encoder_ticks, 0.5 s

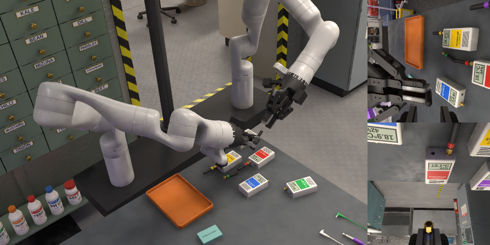R joints -43 50 -75 99 -5 45 77, 500 -91 139, 0 81 -58, -100 0 0, 8. L joints 22 26 16 97 -68 70 -155, 500 -10 167, 0 -82 -57, 0 57 -82, 24. Camera 1182 -836 971, -65 47 -60, 65 76 -10
1556,2617,1190,3170,1990,2559,2928,8,2298,2341,2227,3147,1271,2846,282,24

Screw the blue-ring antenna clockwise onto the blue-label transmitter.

1556,2617,1190,3170,1990,2559,2928,0,2323,2365,2211,3155,1240,2802,301,24
